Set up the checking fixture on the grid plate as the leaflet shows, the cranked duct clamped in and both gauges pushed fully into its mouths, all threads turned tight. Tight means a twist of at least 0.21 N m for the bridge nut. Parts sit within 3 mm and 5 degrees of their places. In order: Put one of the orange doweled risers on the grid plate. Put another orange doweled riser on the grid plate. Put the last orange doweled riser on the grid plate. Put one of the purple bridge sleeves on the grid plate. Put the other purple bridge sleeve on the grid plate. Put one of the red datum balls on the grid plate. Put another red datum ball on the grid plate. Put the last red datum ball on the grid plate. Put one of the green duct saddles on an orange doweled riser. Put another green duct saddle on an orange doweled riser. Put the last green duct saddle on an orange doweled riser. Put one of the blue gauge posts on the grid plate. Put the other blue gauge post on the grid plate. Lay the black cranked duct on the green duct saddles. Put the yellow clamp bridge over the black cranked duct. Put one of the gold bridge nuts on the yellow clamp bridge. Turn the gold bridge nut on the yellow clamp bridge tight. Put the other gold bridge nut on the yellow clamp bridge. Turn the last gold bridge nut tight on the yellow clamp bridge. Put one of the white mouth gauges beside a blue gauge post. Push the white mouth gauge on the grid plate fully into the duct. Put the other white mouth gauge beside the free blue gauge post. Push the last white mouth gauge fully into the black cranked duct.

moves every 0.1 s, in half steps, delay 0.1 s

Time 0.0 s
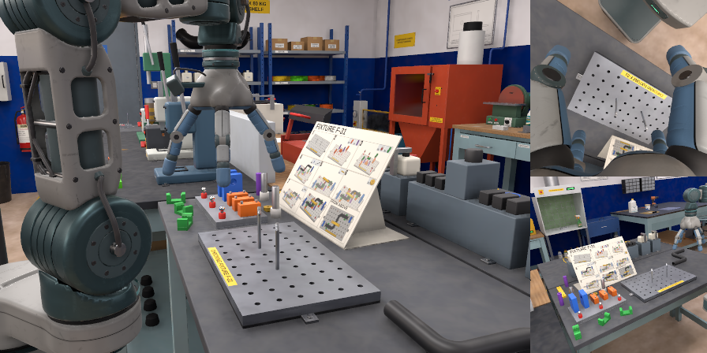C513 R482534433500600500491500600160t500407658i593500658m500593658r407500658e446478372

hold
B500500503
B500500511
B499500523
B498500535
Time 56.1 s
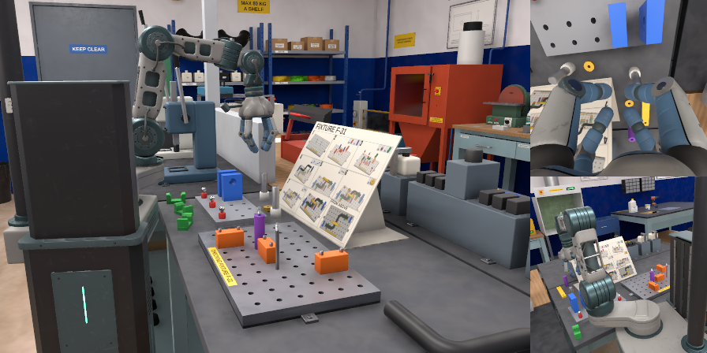C513 R496552600510600499552496585033t500473657i526500657m500525657r474500657e420474576

R598512593502510487500t500499500
R599512588504510485500
R602514581504510488500
R601518562503510490500
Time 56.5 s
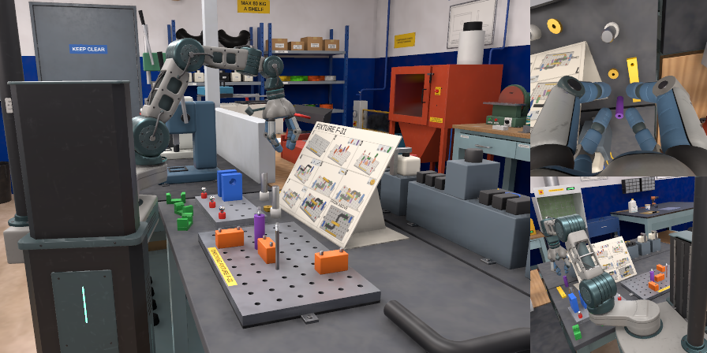C513 R516554620518598498558491581036t500472657i528500657m500527658r472500658e439481587

R597522540502508491500
R592526514500506493500
R587532490501506496500
R581540475500506497500
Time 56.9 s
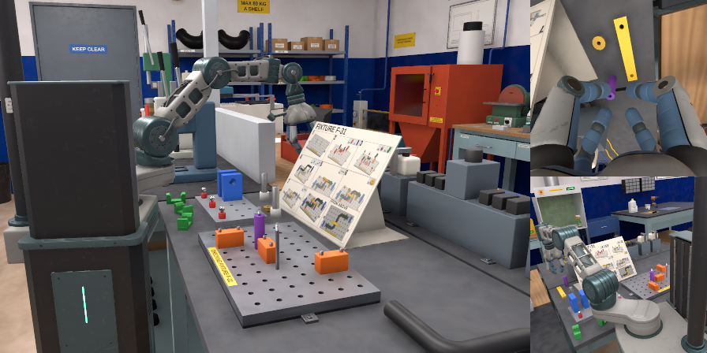C513 R536559627522598497562488577036t500472657i528500657m500528658r472500658e457494595

R567544473498504499500
R543542482500502500500
R520536493500502500500
R506520499
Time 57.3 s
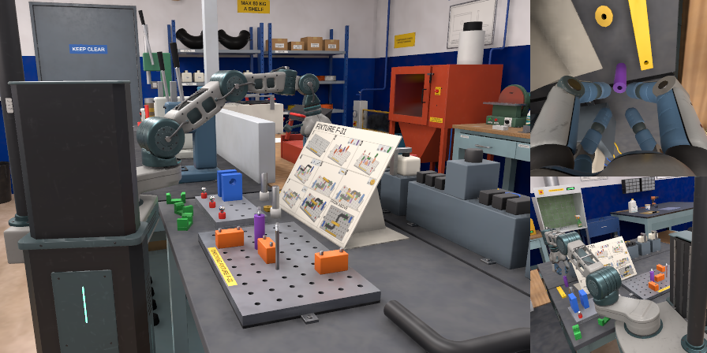C513 R548568622521598496565489575036t500472657i528500657m500528658r472500658e469504594

hold
R501500498
hold
hold
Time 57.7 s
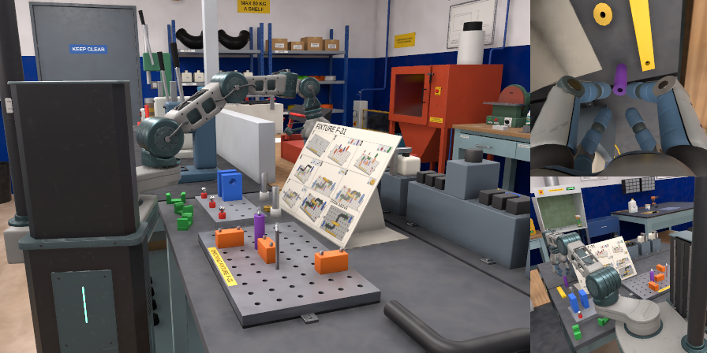C513 R548570622522598496565489575036t500472657i528500657m500528658r472500658e470505594

R502524501
R503546500
R502554501499500502500
R499546502
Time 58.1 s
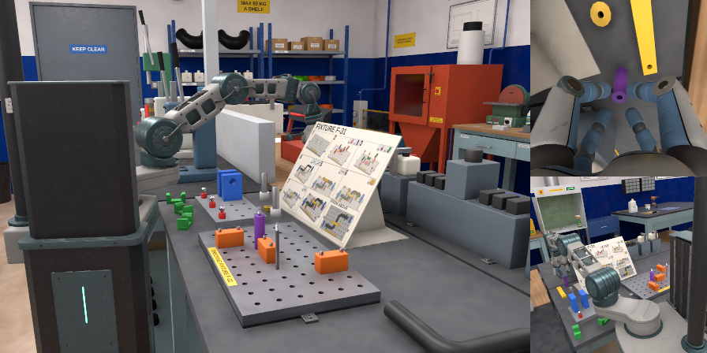C513 R548576622521598496565489575036t500472657i528500657m500528658r472500658e470506594

R500528500
hold
hold
Rt500506500i495500500m500494500r506500500
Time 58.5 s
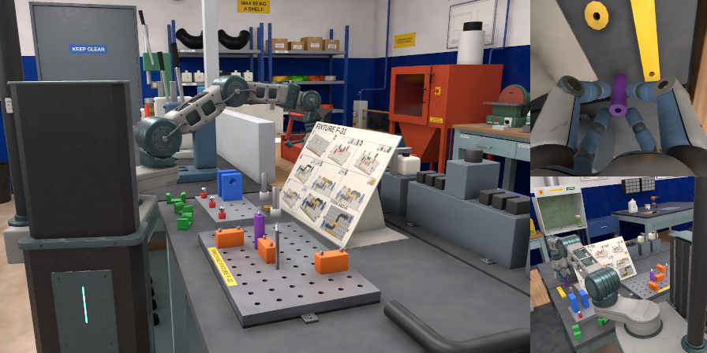C513 R548581622521598496565490575036t500472657i528500657m500528658r472500658e471508595

Rt500512500i489500500m500488500r512500500
Rt500512500i488500500m500488500r513500500
Rt500502499i497500499m500496499r504500499
Rt500505497i492500496m500490495r509500495
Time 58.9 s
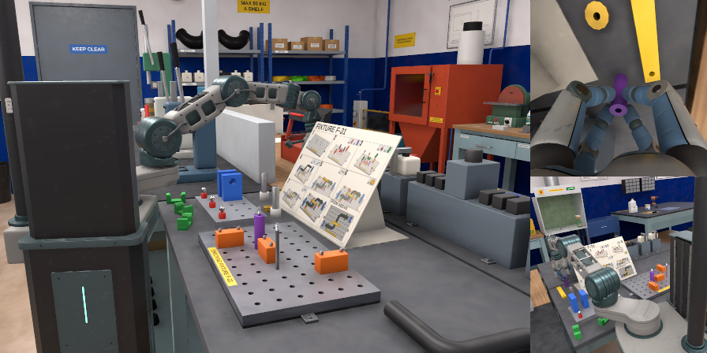C513 R548581622521598496565490575019t500481658i520500658m500520659r481500659e471508595

Rt500511493i483500490m500482489r517500489
Rt500514492i479500488m500478487r521500487
Rt500513493r520500489
Rm500480489r519500490
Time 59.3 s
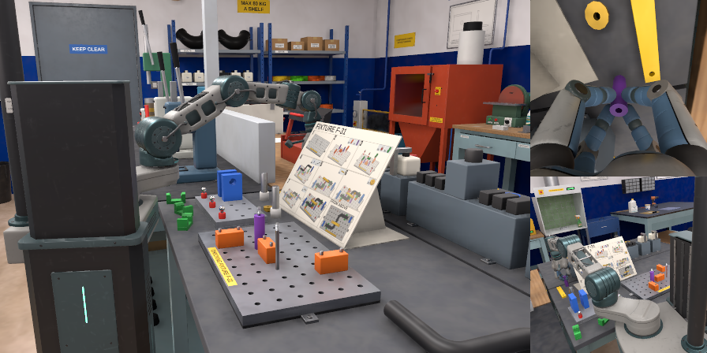C513 R548581622521598496565490575016t500482656i519500656m500518657r483500656e471508595

hold
hold
R500474500502498497500
R500444500504498495500
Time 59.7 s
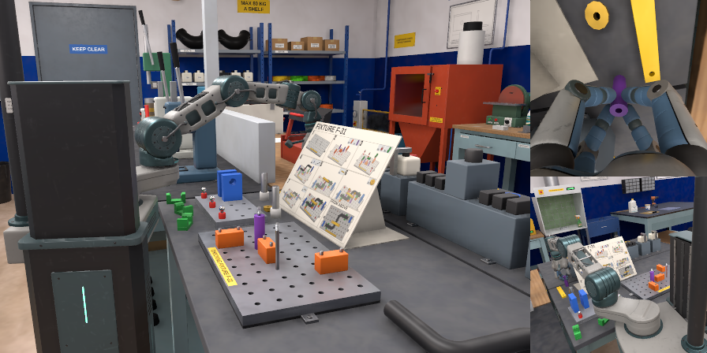C513 R548581622521598496565489575016t500482656i519500656m500518657r483500656e471508595

R496408499504500491500
R494388498506500489500
R485376496506498489500
R476374492504500491500
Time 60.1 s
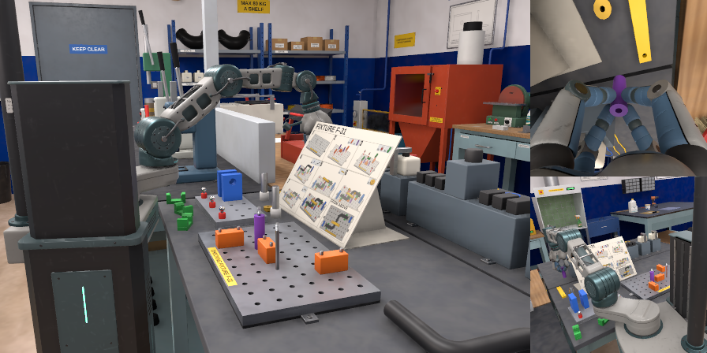C513 R548561622528596500563482575016t500482656i519500656m500518657r483500656e466500593

R461382489505500494500
R448396486
R431412479501500498500
R422430474
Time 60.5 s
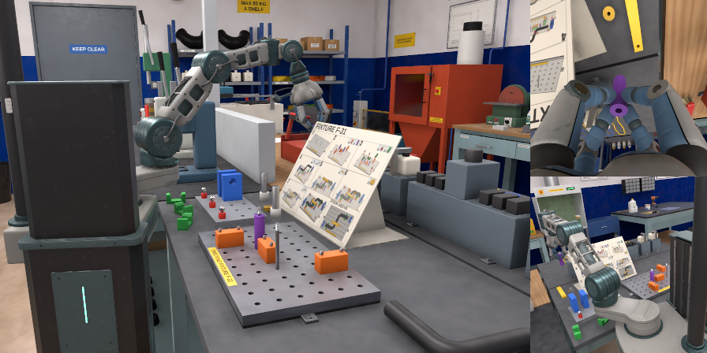C513 R539536620532595503562477575016t500482656i519500656m500518657r483500656e458490590

R419446462e420454478
R425458450
R437472433
R448480419498500503500
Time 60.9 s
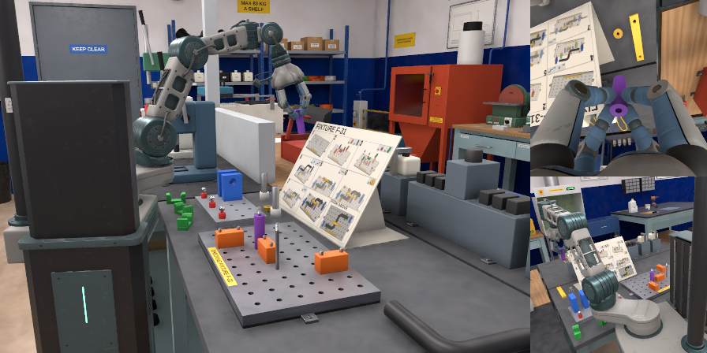C513 R523525611533594503562476575016t500482656i519500656m500518657r483500656e442480584

R457486401496500505500
R468492386496500505500
R478498372496502505500
R483502365498502506500
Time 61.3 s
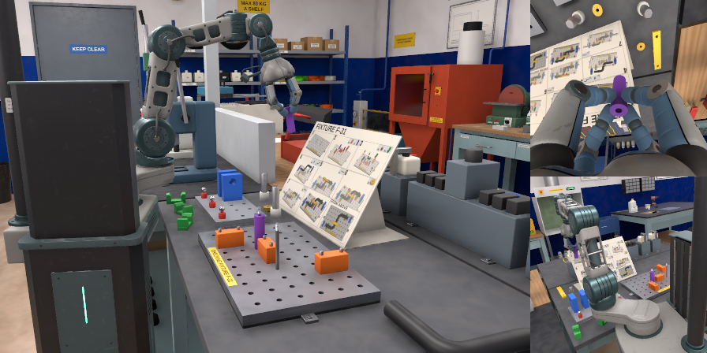C513 R515522590531595501562479576016t500482656i519500656m500518657r483500656e429474573

R489504364498500506500
R490504363498500506500
R490504363496502505500
R489504364496502505500
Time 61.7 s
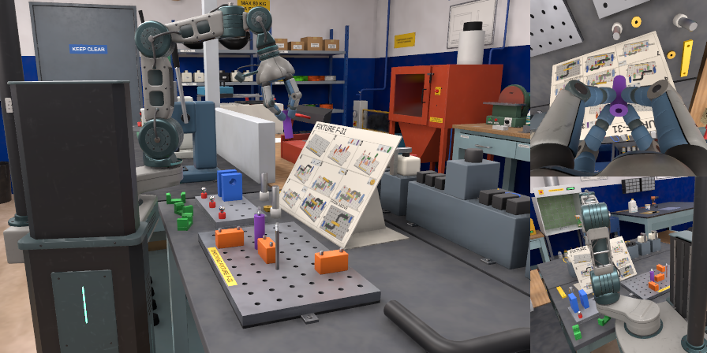C513 R513523561528596500563482575016t500482656i519500656m500518657r483500656e424473562

R489504364496500505500
R490504363498500506500
R490504363
R490504363498500503500e530502443
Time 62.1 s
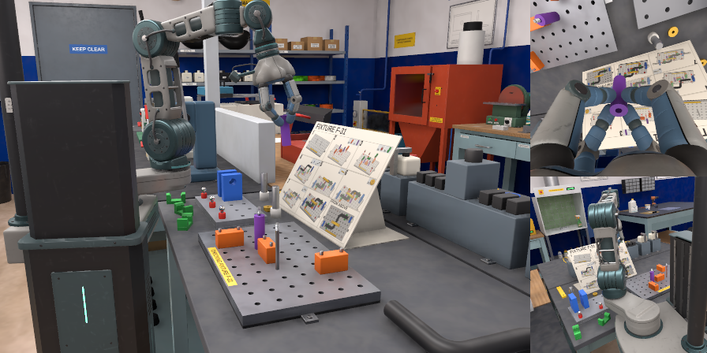C513 R510524532524597498564486576016t500482656i519500656m500518657r483500656e426473554

R487504363498500503500e533500439
R489504364
R490504363499502502500t500511494i480499489m501479488r518499490
R490506363
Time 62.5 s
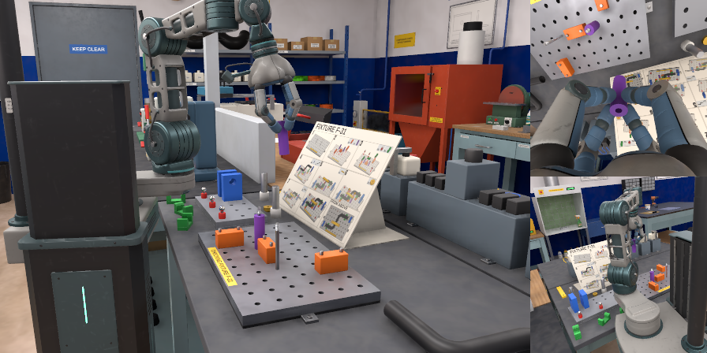C513 R508525503522597497564488576016t500482656i519500656m500518657r483500656e433473542

R489508370499500502500
R489512377
R491522388
R491532401
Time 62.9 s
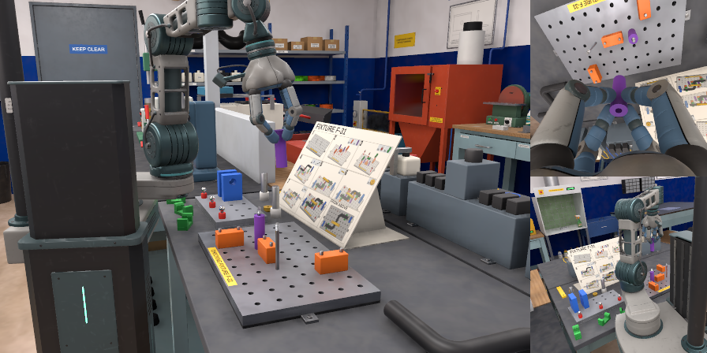C513 R506528476521598496564489576017t500482656i519500656m500518657r483500656e441473525

R492544420i480499489m501480488r518499490
R495552436i480499489m501480488r518499490
R497564458i480499489m501480488r518499490
R497570473i480499489m501480489r518499490
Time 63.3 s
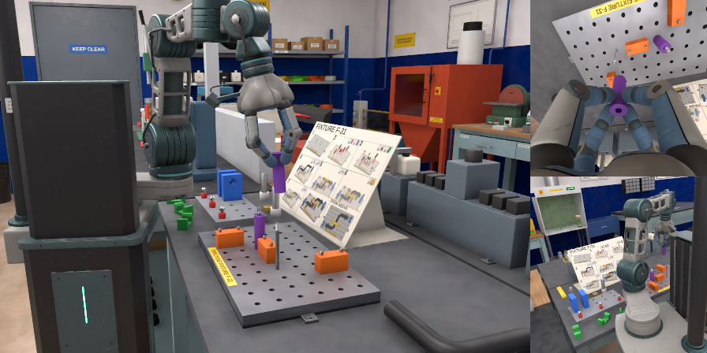C513 R505538459522598497564488576016t500482656i519500656m500518656r483500656e445474516

R498560489i480499489m501480489r518499490
R500544497i480499489m501480489r518499490
R500524503t500511495i480498489m501480489r518498490
Ri480498489m501480489r518498490
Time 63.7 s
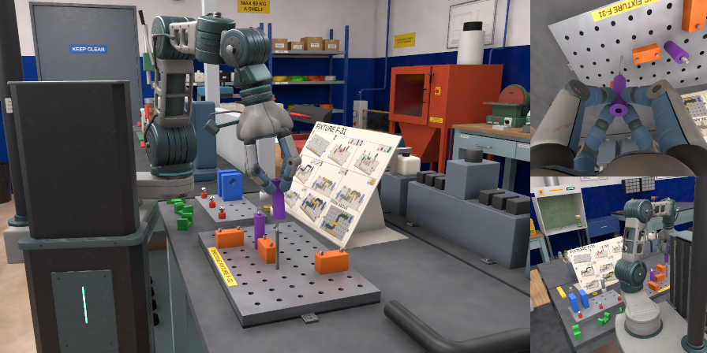C513 R505549457522598496564488576016t500482656i519500656m500518656r483500656e447475515

Ri480498489m501480489r518498490
Ri480498489m501480489r518498490
Ri480498489m501480489r518498490
R500500500500500503500i480498488m501480488r518498490
R500500500501500506500i480498488m501480488r518498490
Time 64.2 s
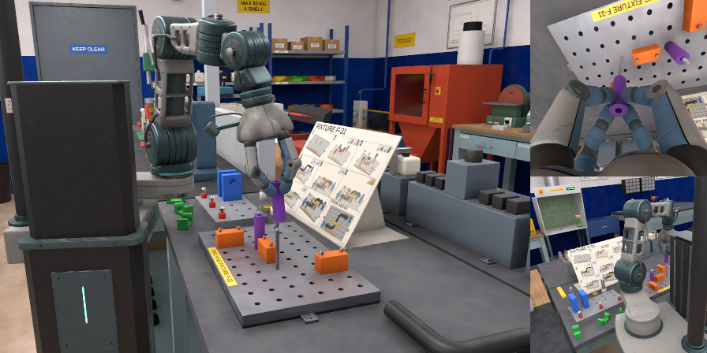C513 R505549457522598496564489576017t500482656i519500656m500518656r483500656e447475515

R503500500503500510500i480498488m501480488r518498490
R503500500503500510500i480498489m501480489r518498490
R501502498502500507500i480498489m501480489r518498490
R498506499502500504500i480498489m501480489r518498490
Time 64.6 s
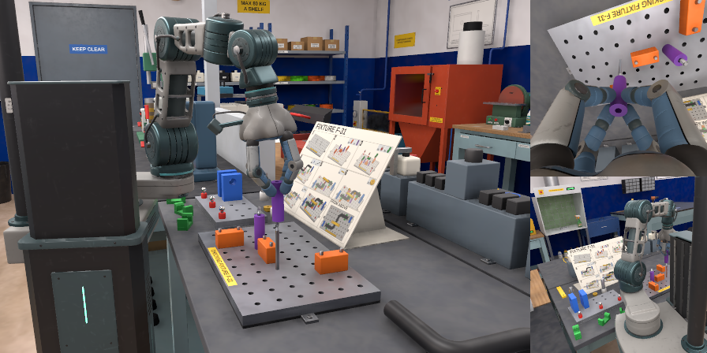C513 R505550457516599497565491576017t500482656i518500656m500517656r483500656e449476514

R498508499i480498489m501480489r518498490
R500510500i480498489m501480489r518498490
R500510500i480498489m501480489r518498490
R500510500i480498489m501480489r518498490
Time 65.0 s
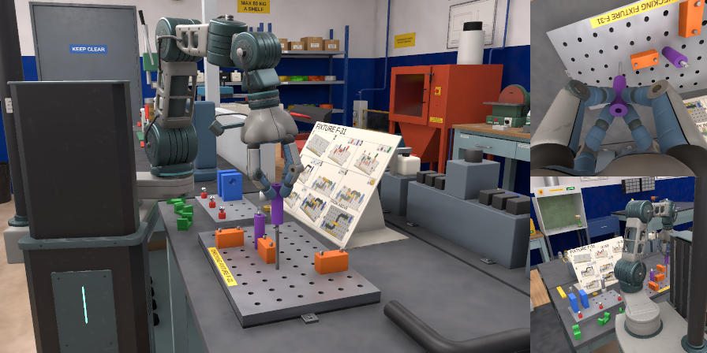C513 R505551457514599498565492575017t500482656i518500656m500517656r483500656e450477513

R500510500i480498489m501480489r518498490
R499510502i480498489m501480489r518498490
R499508502i480498489m501480489r518497490
Ri480497489m501480489r518497490
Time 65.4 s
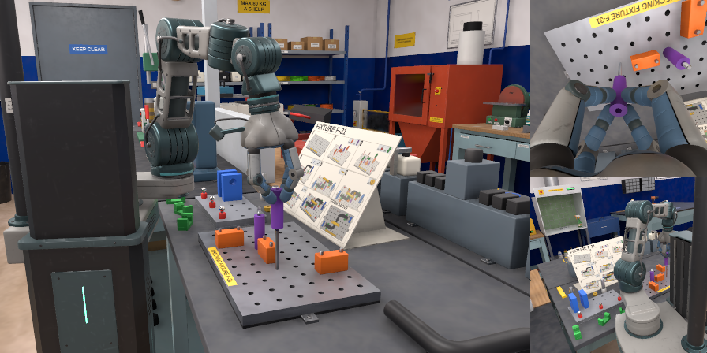C513 R505553457514599498565492575017t500482656i518500656m500518656r483500656e451477513

Ri480497489m501480489r518497490
Ri480497489m501480489r518497490
Ri480497489m501480489r518497490
R500502500i480497489m501480489r518497490
R500520500i480497489m501480489r518497490
R500540500i480497489m501480489r518497490
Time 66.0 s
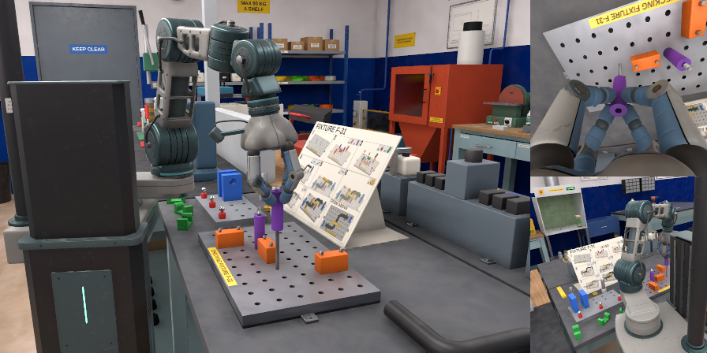C513 R505555457514599498565492575017t500482656i518500656m500518656r483500656e451477513

R500552500i480497488m501480488r518497490
R500556500i480497488m501480488r518497490
R500560500i480497489m501480489r518497490
R500558500i480497489m501480489r518497490
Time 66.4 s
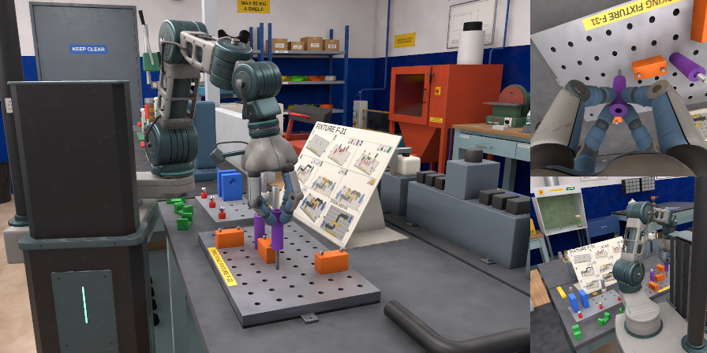C513 R505566457514599498565492575017t500482656i518500656m500517656r483500656e453478511

R499548502i480497489m501480489r518497490
R499534502i480497488m501480489r518497490
R500518500i480497488m501480489r518497490
R500506500i480497488m501480489r518497490
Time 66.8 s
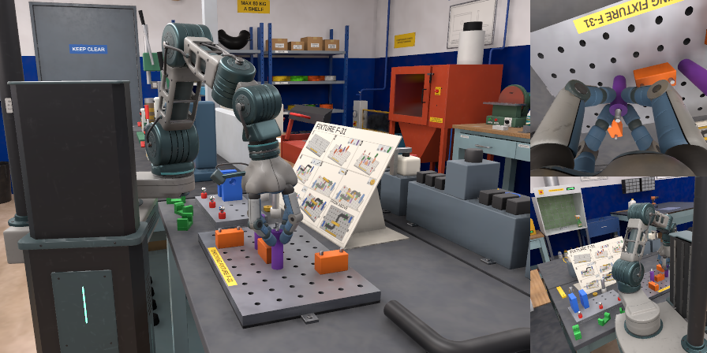C513 R505575457514599498565492575017t500482656i518500656m500518656r483500656e455480509

Ri480497488m501480489r518497490
Ri480497488m501480489r518497490
Ri479497488m501480489r518497490
Rt500506498i489498495m501490495r509498496
Rt500499500i501500500m500499500r501500500
Rt500498500i502500500m500502500r498500500
Rt500496500i504500500m500504500r496500500
Rt500489500i510500500m500512500r488500500
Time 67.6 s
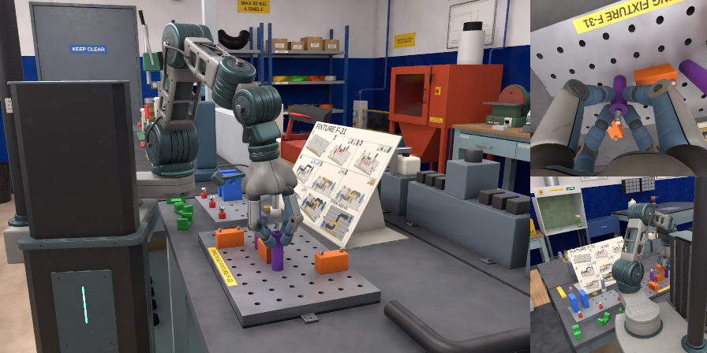C513 R505575457514599498565492575021t500480657i521500657m500520657r481500657e455480509

Rt500488500i512500500m500513500r486500500
Rt500492501i509500501m500510501r490500501
Rt500497501
R500484500
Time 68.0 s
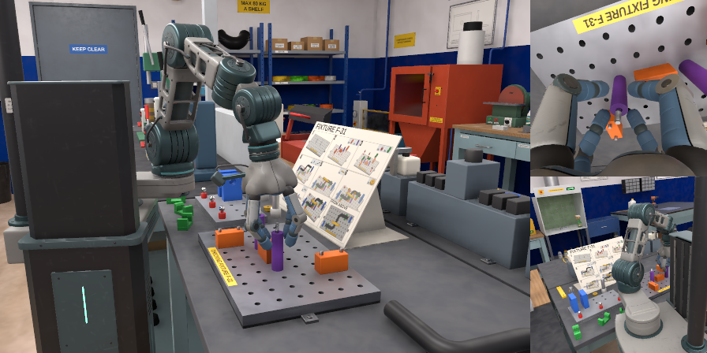C513 R505575457514599498565492575044t500468657i531500657m500531657r469500657e455480509

R500458500
R498434503t500505500i496500500m500495500r505500500
R497424508i495500500m500494500
R489432524499498502500t500505500r506500500
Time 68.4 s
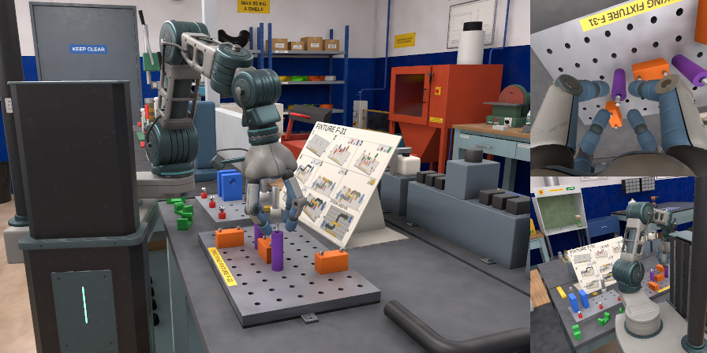C513 R504565457515599498565492575040t500471658i531500657m500530658r470500658e453479511

R479456552500496503500t500501499i499500499m500498499r502500499
R465484584501494506500t500505498i493500497m500492497r508500497
R456506609501490506500t500501500i498500500m500499500r501500500
R451518623500488507500t500504499i494500498m500493498r507500498
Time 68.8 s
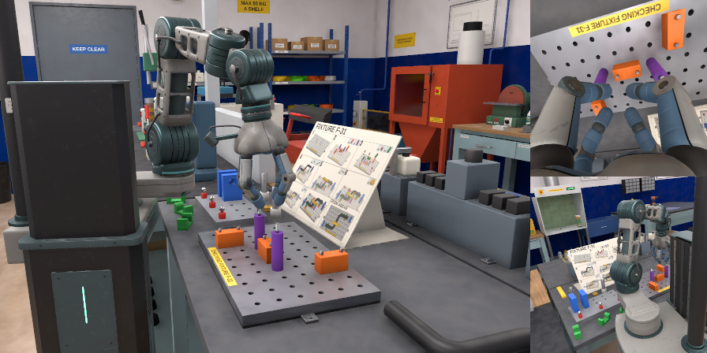C513 R499558470512599498563494578030t500475656i525500656m500524656r476500656e447475522

R447524628500486507500t500508497i488500496m500487495r513500495
R446528629500486507500t500499501i501500501m500502501r498500501
R446528629501486508500
R446528629500486510500
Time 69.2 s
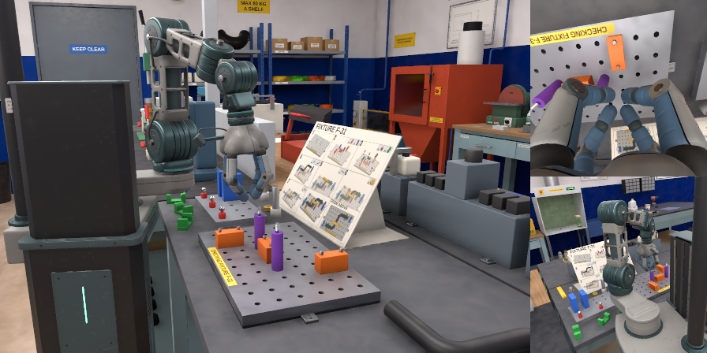C513 R488563497509600498555496584020t500479656i520500655m500518655r482500655e436473543

R446528629500486510500i504500502
R447528628501486508500
R448528623502488507500e441502566
R452528611502490507500e451496556
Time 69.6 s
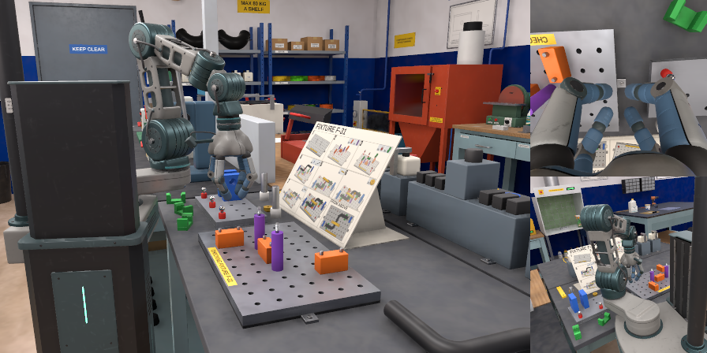C513 R476569524503600499546499589031t500475658i525500657m500525657r475500657e422474560

R459528599501492506500e459496539
R470528570500494503500e473496523
R482532541500496503500
R493526520
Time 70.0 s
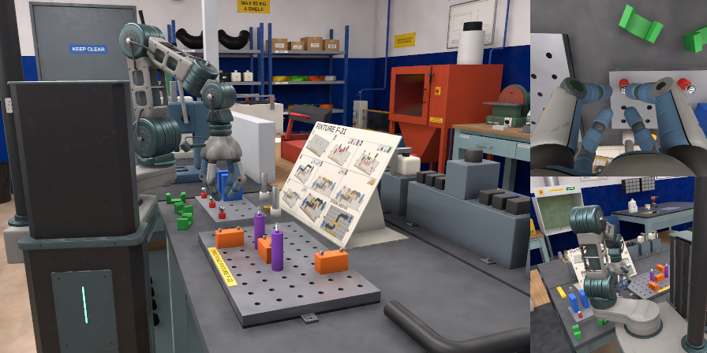C513 R468575542501600499542500591031t500475658i526500658m500525657r475500657e413473569

hold
R502502501
hold
R500500500
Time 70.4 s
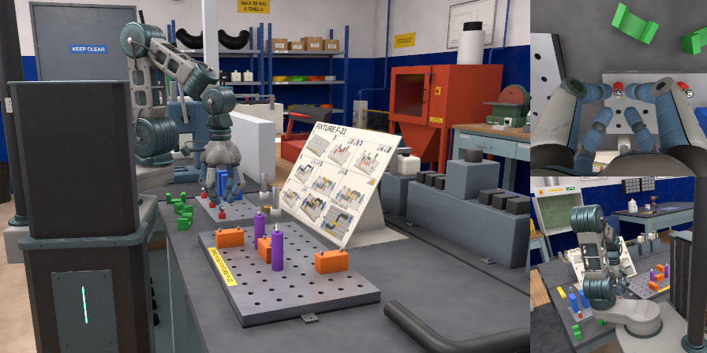C513 R468578544500600499541501591031t500475658i526500658m500525657r475500657e414473569

R500504500
R498524499
R500544497
R501552498503498500500
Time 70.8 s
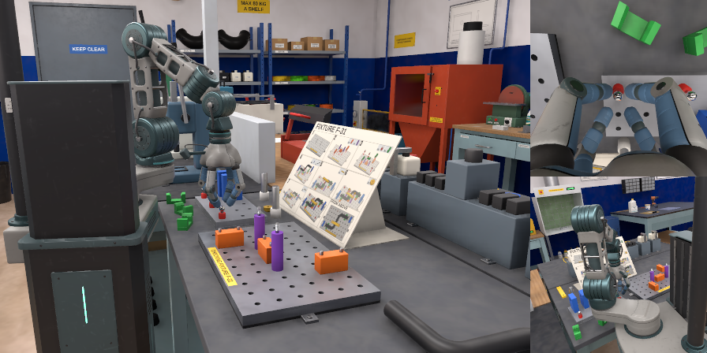C513 R468582544500600500541500591031t500475658i526500658m500525657r475500657e415473568

R500546500e532506487
R498528499500500500500e516508495
R497510500e502504501
R500500500e497500500
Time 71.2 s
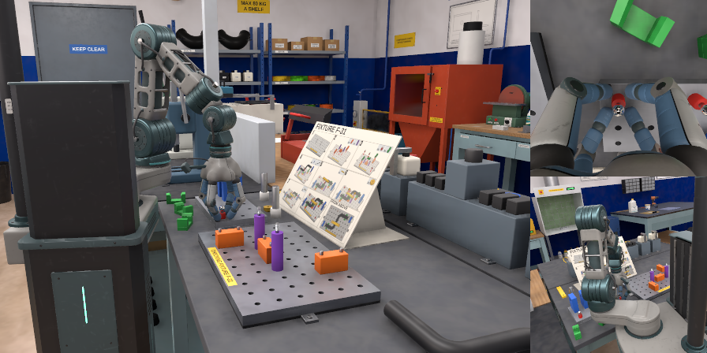C513 R468589543500600501541500591031t500475658i526500658m500525657r475500657e422474565

Rt500506500i494500500m500494500r506500500e499498502
Rt500512500i488500500m500488500r512500500
Rt500512500i488500500m500488500r512500500
Rt500503498i495500498m500495498r504500498
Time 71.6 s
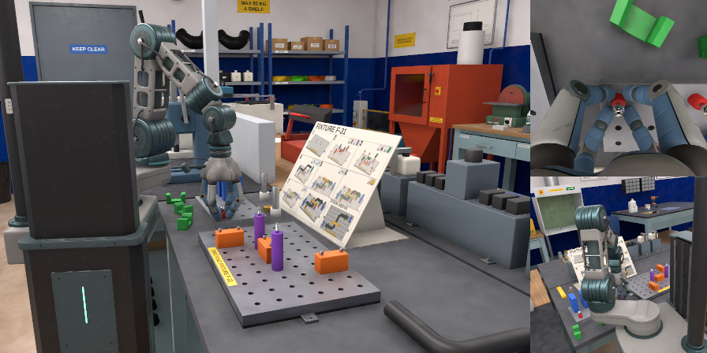C513 R468589543500600500541500591017t500482658i519500658m500519658r481500658e421474565

Rt500507495i489500493m500488493r511500493
Rt500513492i481500488m500480487r519500488
Rt500514493i479500488m500478487r521500488
Rt500513493m500479488
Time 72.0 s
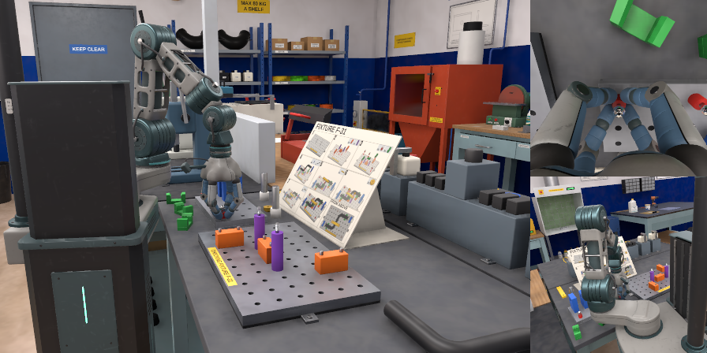C513 R468589543500600500541500591013t500484656i516500657m500517657r483500656e421474565

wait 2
R500482500
R504464498
R518460493
R536468485
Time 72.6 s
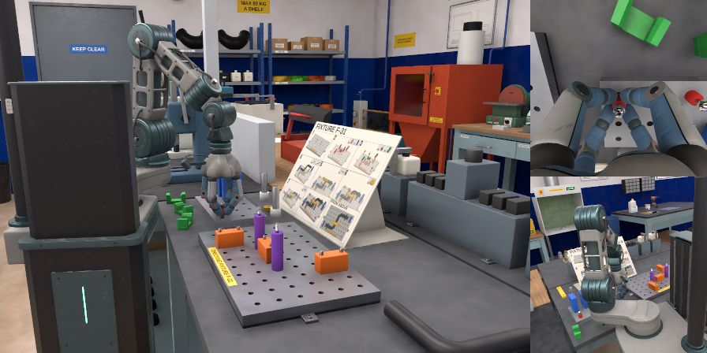C513 R468586543500600500541500591013t500484656i516500656m500517657r484500656e419473567

R566478472500502500500
R590486460
R606492452500504500500e587520460
R613494449
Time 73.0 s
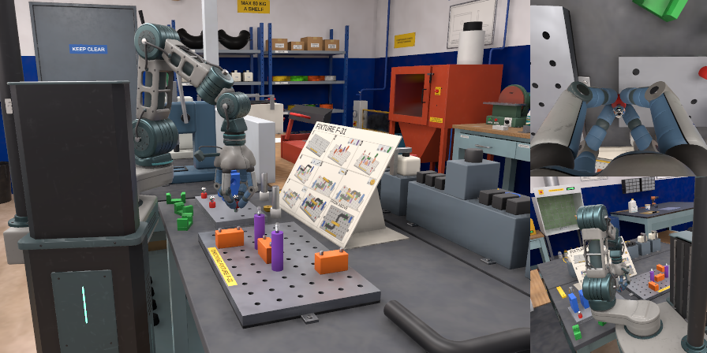C513 R481580538500600500542500591013t500484656i516500656m500517657r484500656e427474563

R610496452
R605498453500502497500
R590506460
R569512471500502497500
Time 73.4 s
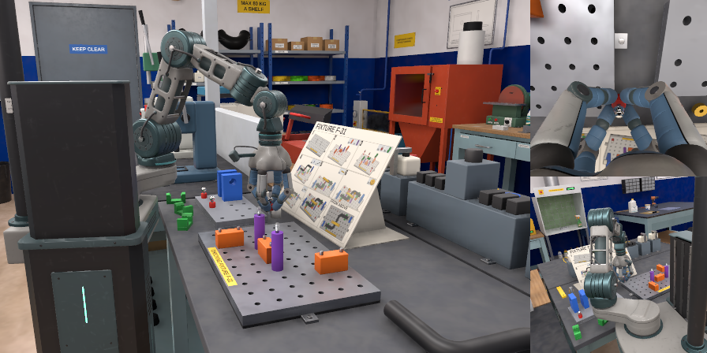C513 R504580528499600500543500590013t500484656i516500656m500517657r484500656e446480554

R540520483
R519526492
R504518498
R500508500500500500500
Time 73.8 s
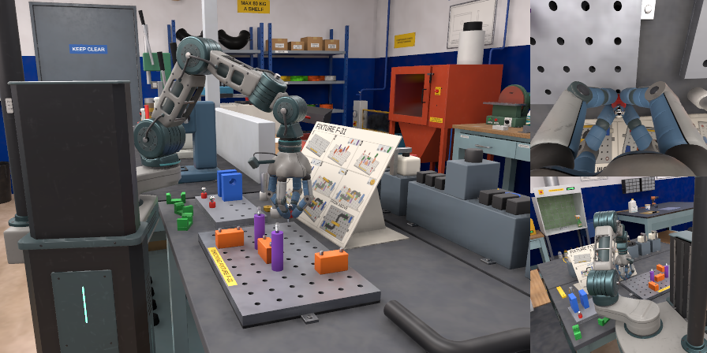C513 R514583523500600500544500590013t500484656i516500656m500517657r484500656e456484549

hold
hold
hold
R498500499
R498504499498500499500
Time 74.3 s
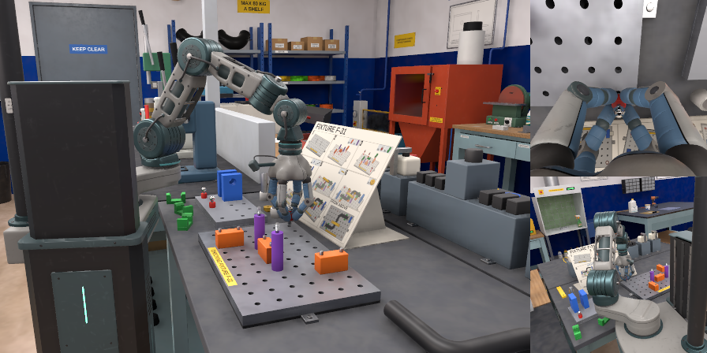C513 R514585523500600500544500590013t500484656i516500656m500517657r484500656e456484549

R498506499
R499508502
R500508500
R500510500
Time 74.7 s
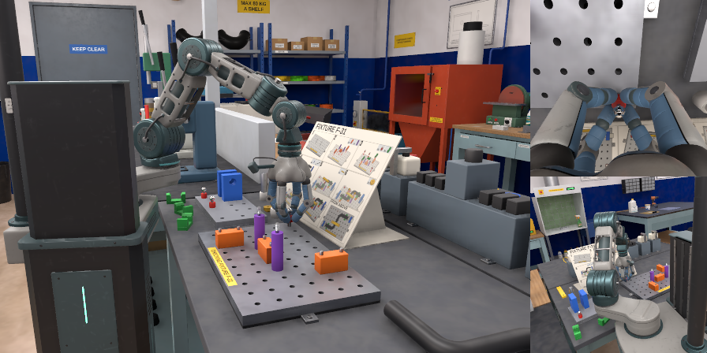C513 R514586523500600499544500590013t500484656i516500656m500517657r484500656e456485549

R500508500
R500508500
R500508500t500512494i481500489m500478487
R500508500
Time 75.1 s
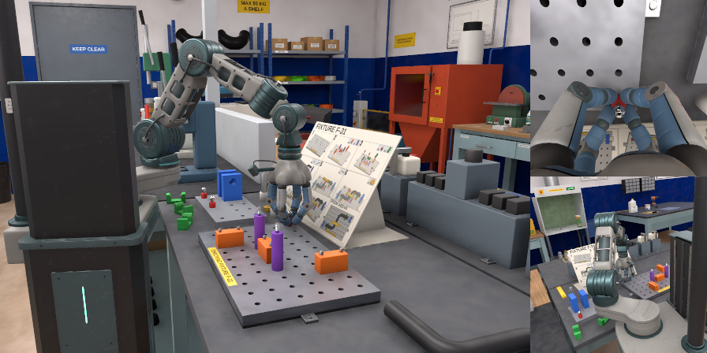C513 R514588523500600499544500590013t500484656i516500656m500517657r484500656e457485549

R500506500
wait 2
Rt500509495i485500492m500484491r515500492
Rt500503499i495500498m500494498r505500498
Rt500499500i501500500m500501500r499500500
